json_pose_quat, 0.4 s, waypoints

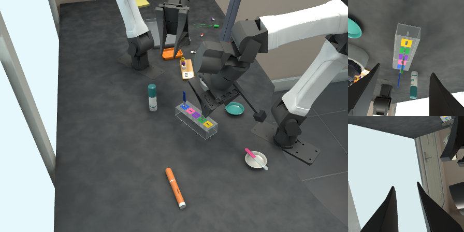R 211 -22 252, 85 41 -32, -44 90 -1, 33. L 190 132 123, -10 -48 -87, 98 -19 -1, 75. Camera 800 495 768, -55 -47 -69, -64 77 -1
{"right": {"position": [0.211, -0.022, 0.252], "rotation": [0.568, -0.185, 0.792, 0.129], "gripper": 0.033}, "left": {"position": [0.190, 0.132, 0.123], "rotation": [0.156, 0.747, 0.615, -0.196], "gripper": 0.075}}

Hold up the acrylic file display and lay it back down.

{"right": {"rotation": [0.567, -0.185, 0.792, 0.128]}, "left": {"position": [0.191, 0.137, 0.141], "rotation": [0.156, 0.748, 0.615, -0.196], "gripper": 0.074}}
